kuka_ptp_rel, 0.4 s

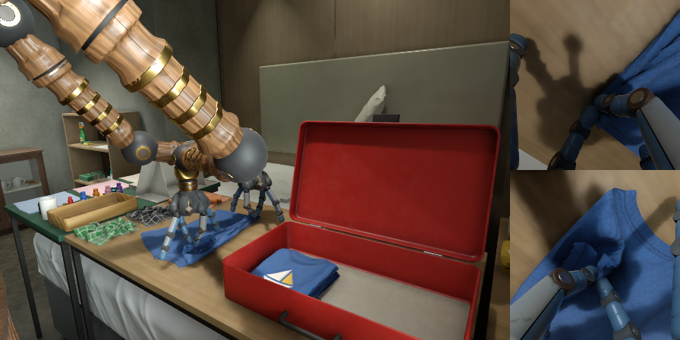R joints 6 47 -94 87 46 -85 -23, 481 170 34, 0 0 -100, -31 95 0, 0, tips 0 -8 180, 129 0 171, -1 11 180, -115 0 177. L joints 8 35 -17 58 10 -92 26, 783 223 37, 0 0 -100, -95 -32 0, 0, tips 0 13 176, 116 0 177, -1 -6 175, -116 0 177. Torso joints 497. Base. Camera 54 -756 502, 58 78 -23, 79 -61 -4

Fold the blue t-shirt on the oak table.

R: PTP_REL {A1 0.08, A2 -0.03, A3 -0.06, A4 0.03, A5 -0.04, A6 0.02, A7 -0.02}
L: PTP_REL {A1 0.82, A2 0.52, A3 -2.23, A4 -0.85, A5 1.37, A6 0.68, A7 0.89}
